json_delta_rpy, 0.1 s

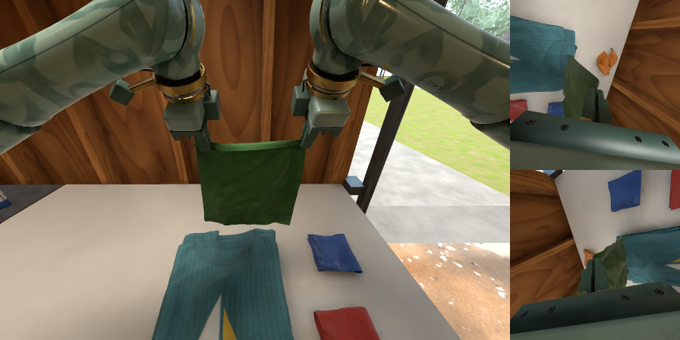R 540 -106 1203, 50 1 -87, -87 0 -50, 3. L 540 102 1198, 50 0 -87, 87 0 50, 3. Base. Head 0 29. Camera 187 -1 1329, 88 0 -48, 0 -100 0

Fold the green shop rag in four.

{"right": {"grip": 0.00}, "left": {"grip": 0.05}, "base": {"forward": -3.7, "left": 17.5, "turn_left": 0.0}}
